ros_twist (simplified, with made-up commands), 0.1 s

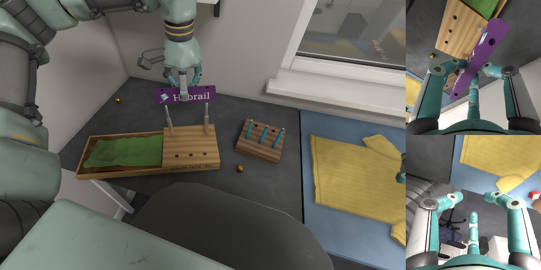R 347 -308 250, 0 0 -100, -17 -99 0, 44, tips 0 -30 147, 26 15 147, -26 15 147. L 458 206 239, 2 3 -100, 10 99 3, 17, tips 0 15 144, 18 -10 146, -12 -5 144. Base. Head 19 52. Camera 96 24 558, 58 21 -79, 33 -94 0

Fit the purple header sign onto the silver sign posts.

right_twist: {linear: {x: 0.000, y: 0.000, z: 0.000}, angular: {x: 0.00, y: 0.00, z: 0.00}}
right_gripper: {position: 0.044}
right_thumb: {thumb_x: 0.000, thumb_y: 0.000, thumb_z: 0.000}
right_index: {index_x: 0.000, index_y: 0.000, index_z: 0.000}
right_middle: {middle_x: 0.000, middle_y: 0.000, middle_z: 0.000}
left_twist: {linear: {x: 0.003, y: -0.005, z: -0.031}, angular: {x: 0.00, y: 0.00, z: 0.00}}
left_gripper: {position: 0.002}
left_thumb: {thumb_x: 0.000, thumb_y: 0.000, thumb_z: 0.000}
left_index: {index_x: 0.000, index_y: 0.000, index_z: 0.000}
left_middle: {middle_x: 0.000, middle_y: 0.000, middle_z: 0.000}
cmd_vel: {linear: {x: 0.000, y: 0.000}, angular: {z: 0.00}}
head: {pan: 0.00, tilt: 0.00}
